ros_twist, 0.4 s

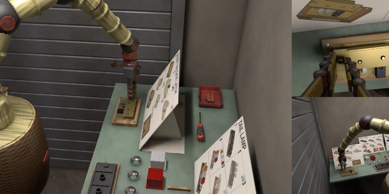R 512 412 64, 0 0 -100, -13 -99 0, 16. Base. Camera 647 -972 1078, -4 80 -59, 100 5 0

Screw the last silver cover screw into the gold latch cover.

twist: {linear: {x: 0.003, y: 0.000, z: 0.000}, angular: {x: 0.00, y: -0.02, z: 2.09}}
gripper: {position: 0.016}
cmd_vel: {linear: {x: 0.000, y: 0.000}, angular: {z: 0.000}}
